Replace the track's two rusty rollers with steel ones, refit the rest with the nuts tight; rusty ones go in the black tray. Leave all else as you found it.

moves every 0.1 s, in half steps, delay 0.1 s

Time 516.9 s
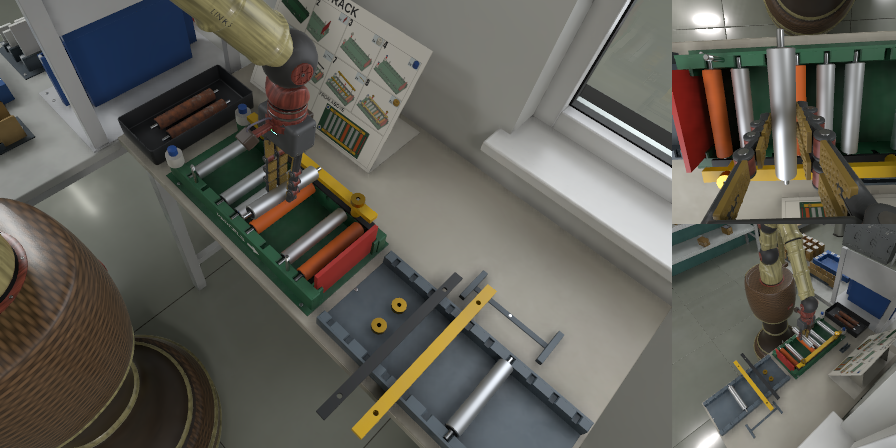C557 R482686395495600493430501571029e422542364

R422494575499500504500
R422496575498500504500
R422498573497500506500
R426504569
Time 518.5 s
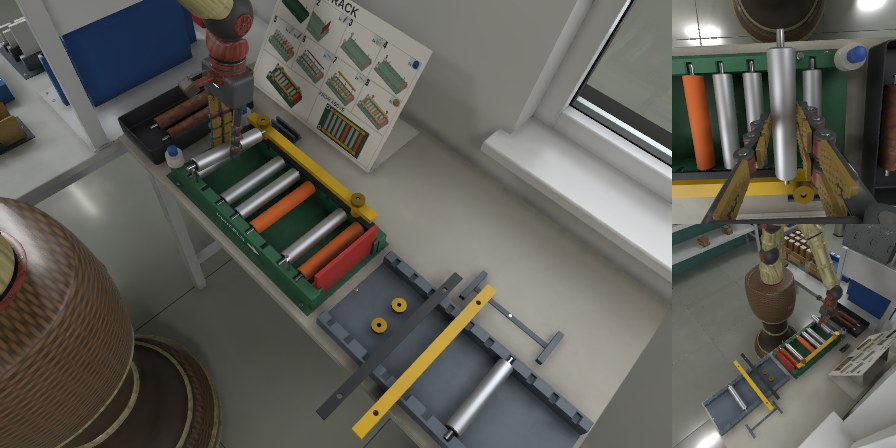C557 R454690423490599490429500571029e412544379

hold
hold
R498510498
R498526498
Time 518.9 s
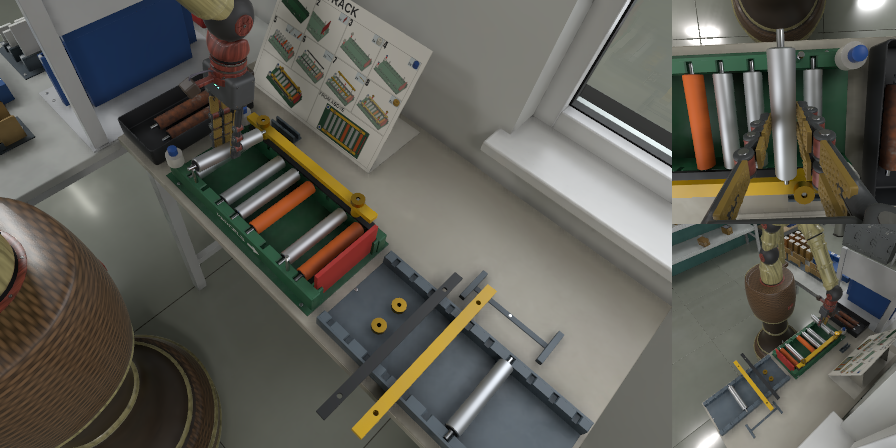C557 R455690423490599490429500571029e413544379

R498542498
R500546498
R498544498
R500532498
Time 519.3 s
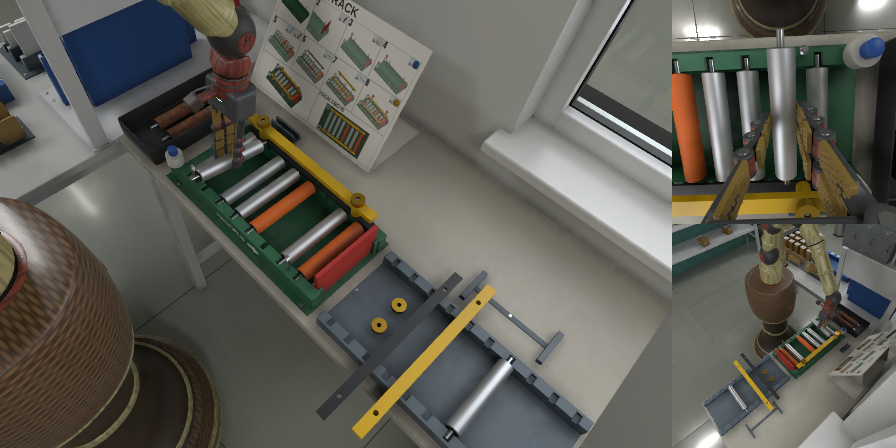C557 R455701423489599490430500571029e417550383

R500516498
R500504498
R498498498
hold
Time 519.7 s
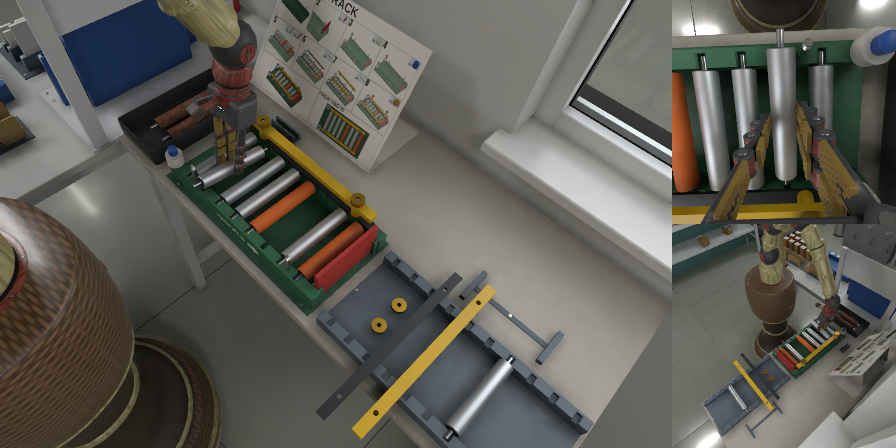C557 R455704423490599490429500571029e418552384

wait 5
R498494498
hold
hold
hold
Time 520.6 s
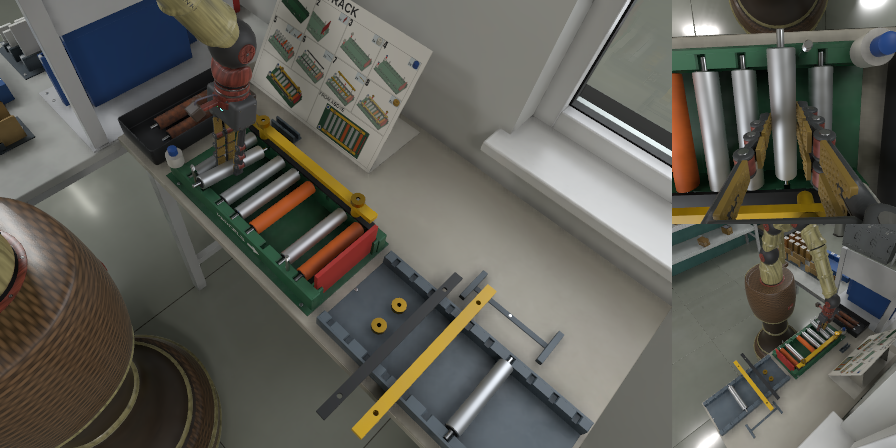C557 R455704423490599490429500571029e418552384

R502498500
hold
R504498502
R505496505
R509496507
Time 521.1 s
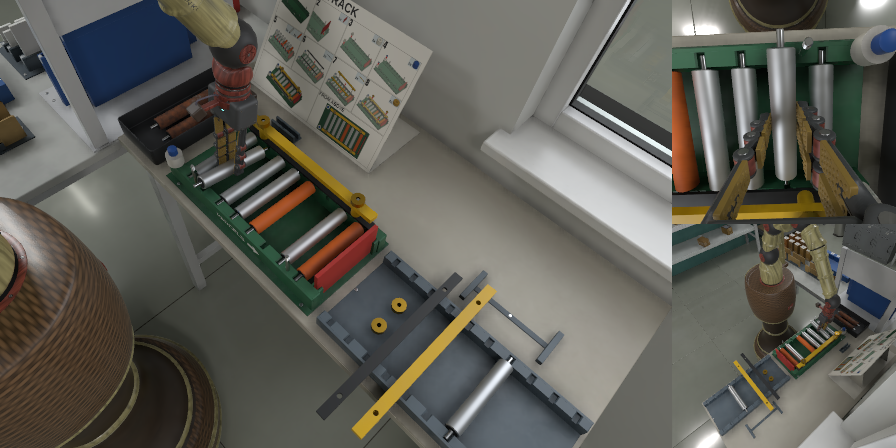C557 R455704423490599490429500571029e418552385

R509498507
hold
hold
hold
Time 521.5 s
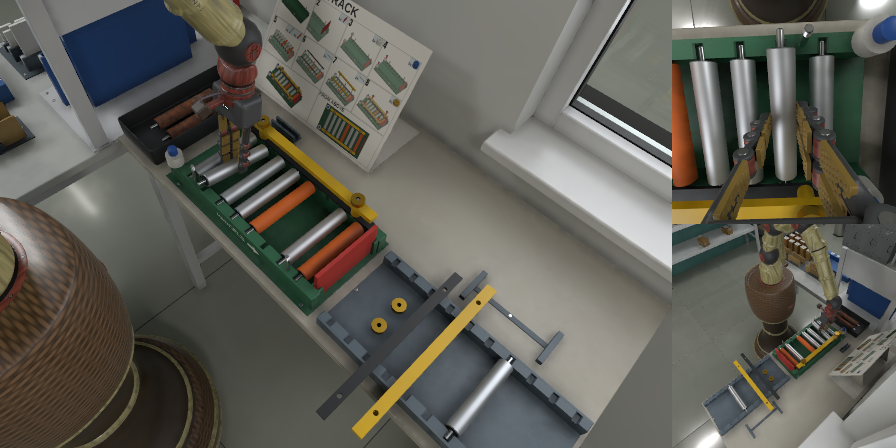C557 R457705425489599490429500571029e419553386

hold
R503496504
R507498507500500498500
R507502507505500495500
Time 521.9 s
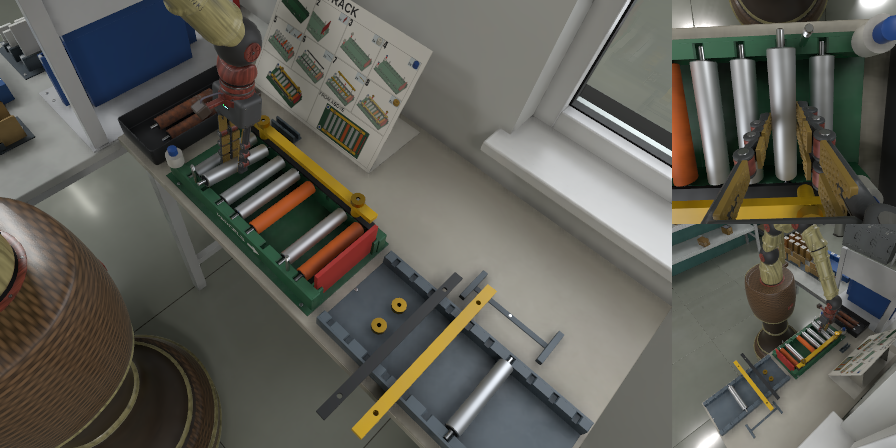C557 R457704425490599490429500571029e419553386

R502508500509500491500
R497510496511500489500
R495510493511500489500
R497510496511500489500
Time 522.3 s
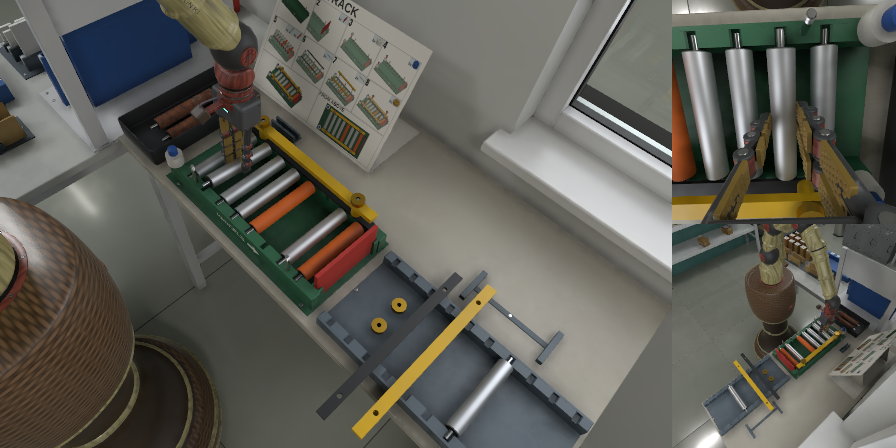C557 R458707426496600496429500571029e417553384

R498506498507500493500
R498502498504500497500
hold
hold
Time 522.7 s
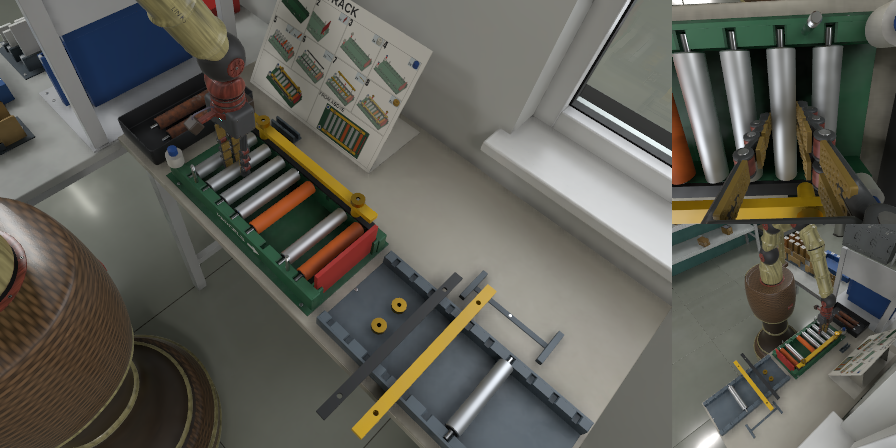C557 R458708425500600501429500571029e417552383

R498500498500500498510
R498500498500500498505
hold
hold
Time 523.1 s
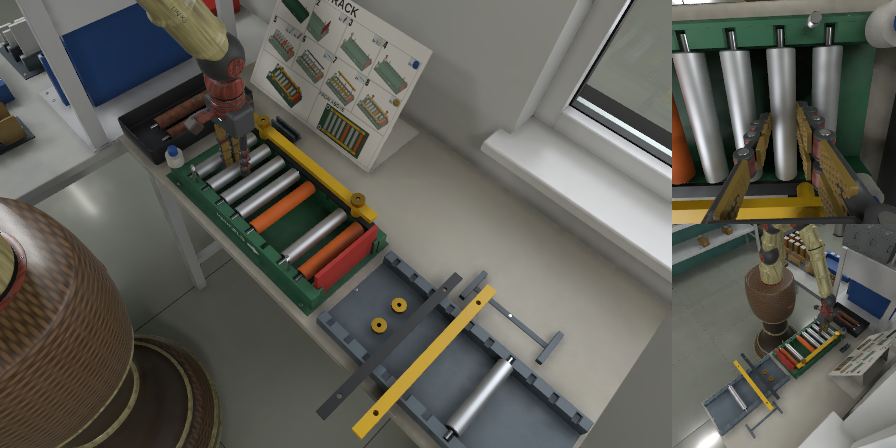C557 R458708425501600500429500571029e417552383

hold
hold
R500492498
R500472498
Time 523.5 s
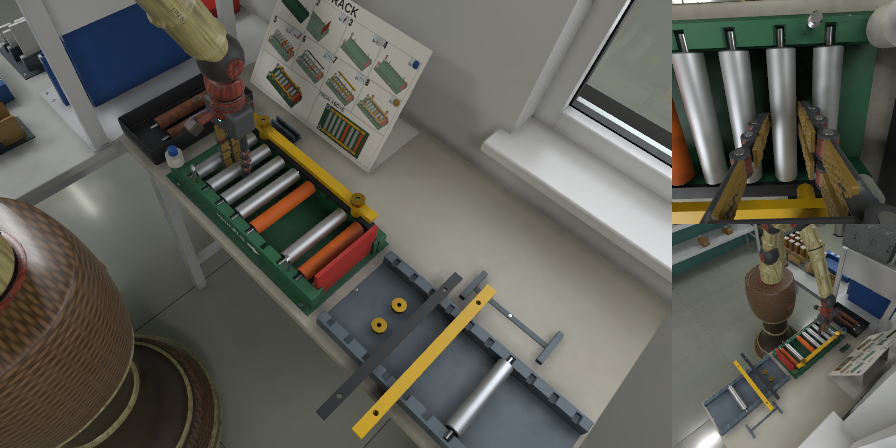C557 R458709425501600501429500571034e416552383

R500448498
R507420493
R517406480
R538418459
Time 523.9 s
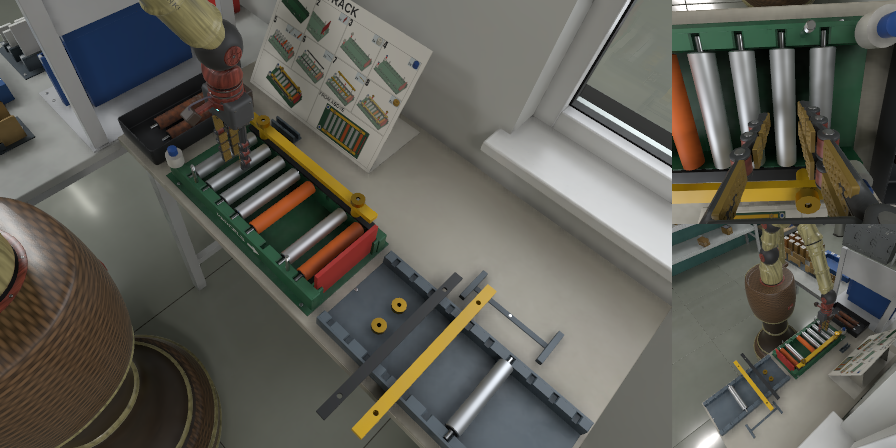C557 R458700425501600501429500571034e413547379

R558444439
R572472425
R579488421
R579498418
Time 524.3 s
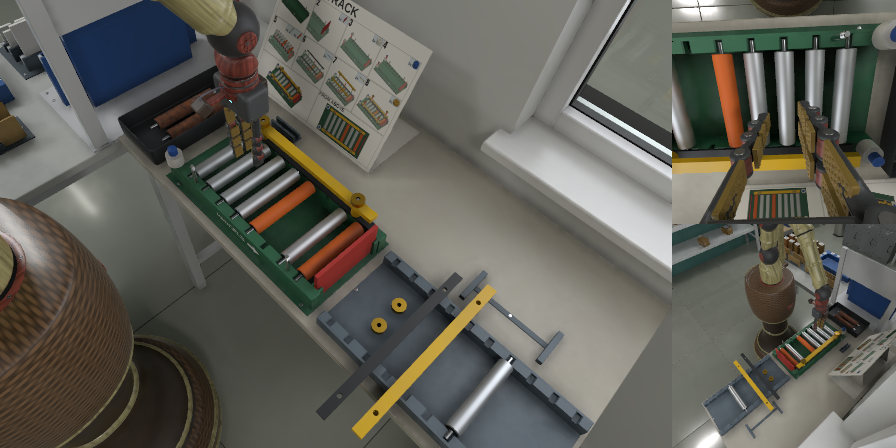C557 R468687414501600501429500571034e413540369

R577498417
R577498417498500500500
R577498417
R577500417
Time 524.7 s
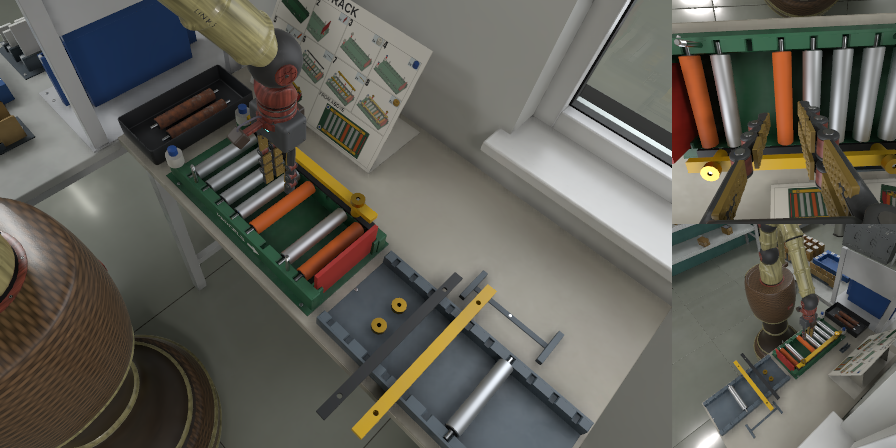C557 R485687397500600501429499571034e421542362

R577500419
R577498419
R575498419
R575498419
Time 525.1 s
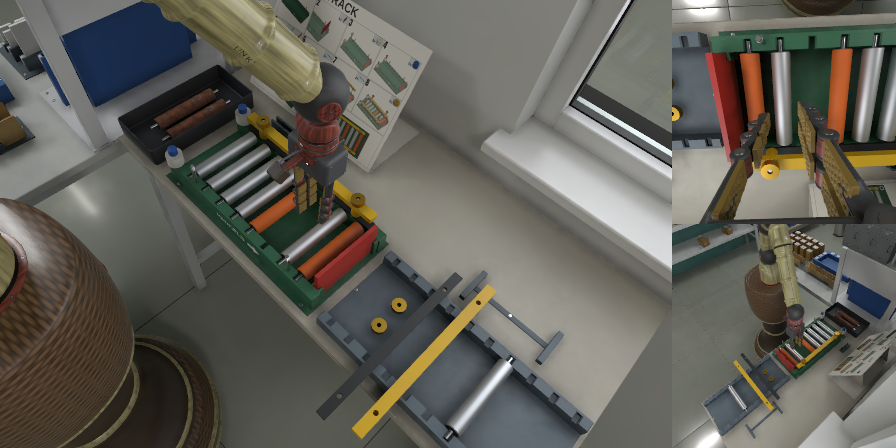C557 R501687380500600501429499571034e430545355

R577496419
R575496419
R575498419
R575498421
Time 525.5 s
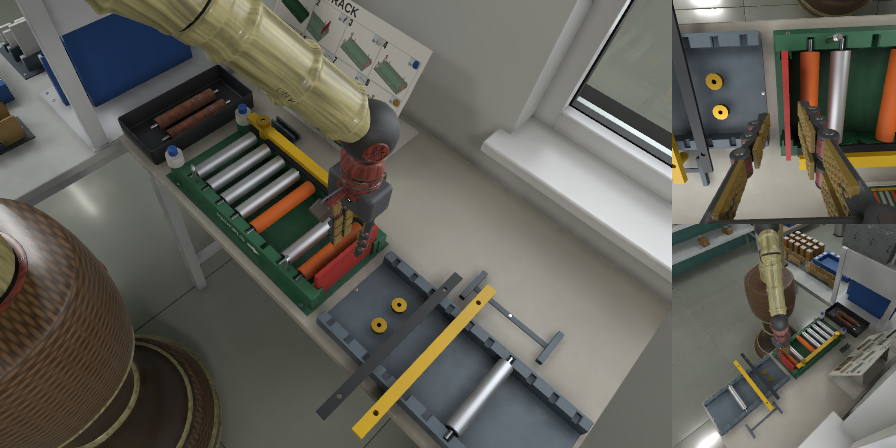C557 R518687363500600501429499571034e439550347

R575498421498500500500
R577496421
R575496419
R575496419
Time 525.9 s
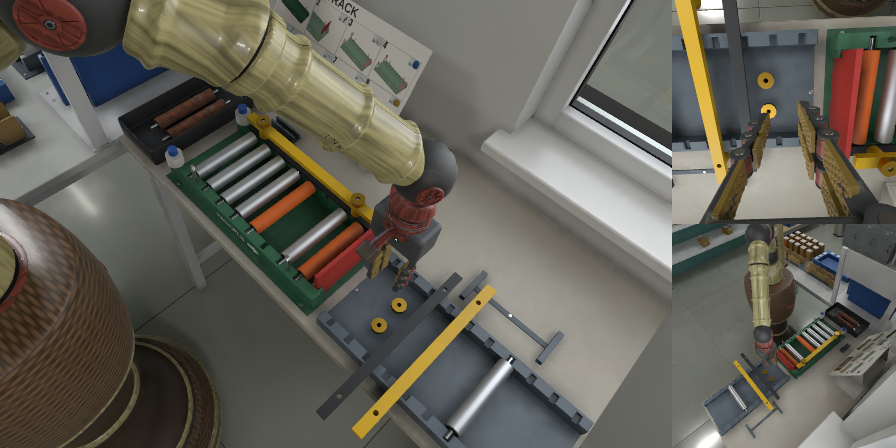C557 R534687346499600500429499571034e449557339

R575498421
R575498421
R575496421
R575496419
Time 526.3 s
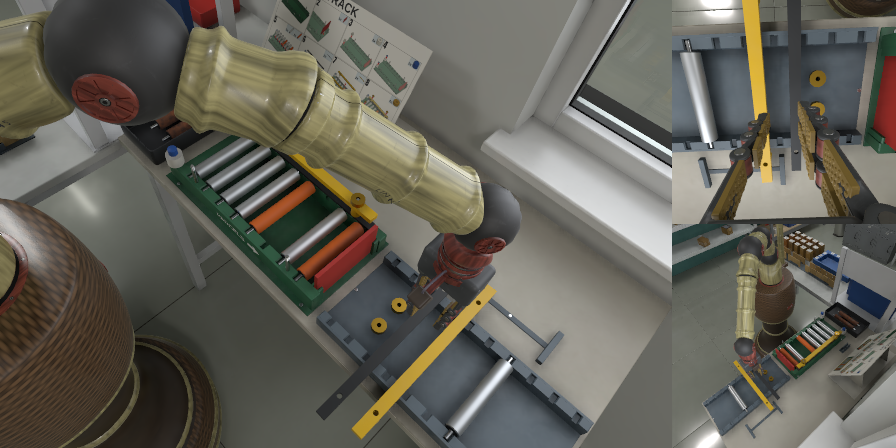C557 R550687330499600500429499571034e458567331

R575498421
R573504421
R570516426
R552546444
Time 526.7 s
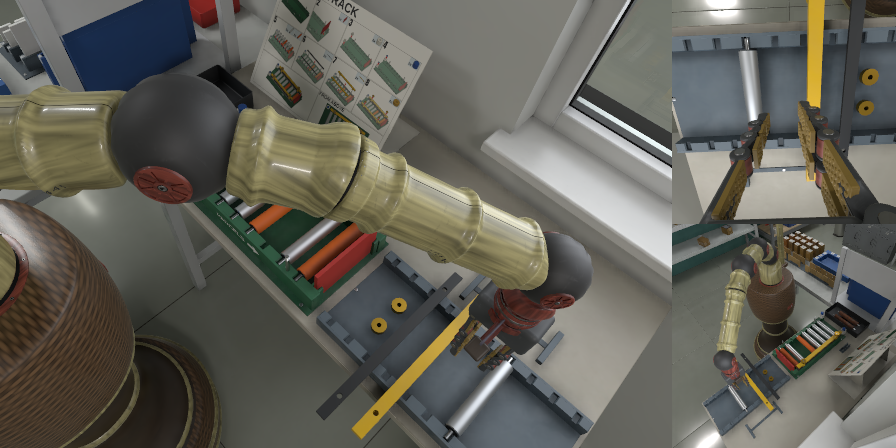C557 R566688313499600500429499571034e468583323

R530574468
R510576485
R501558496
R496530501
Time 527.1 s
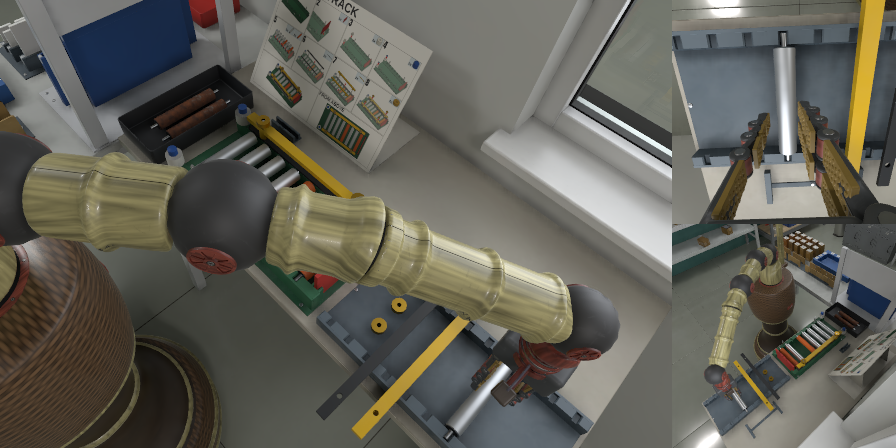C557 R575702304499600500429499571034e475603318

R494512503
hold
hold
hold
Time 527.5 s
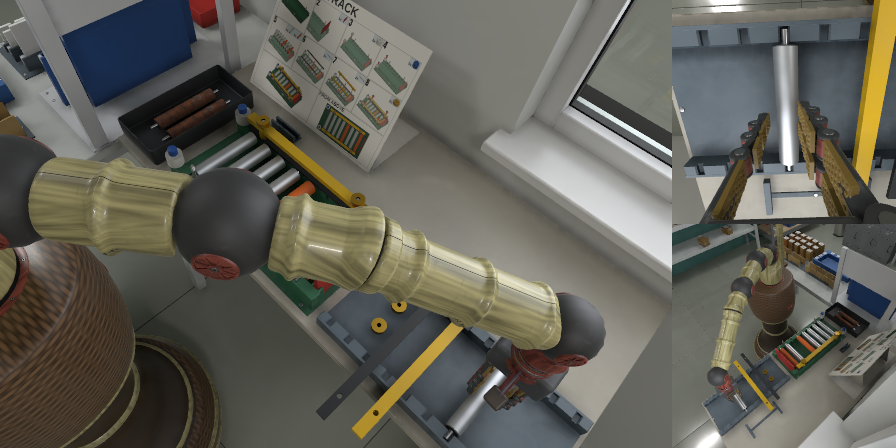C557 R575705304500600500429500571034e475604318

hold
hold
R494494501
R492494501
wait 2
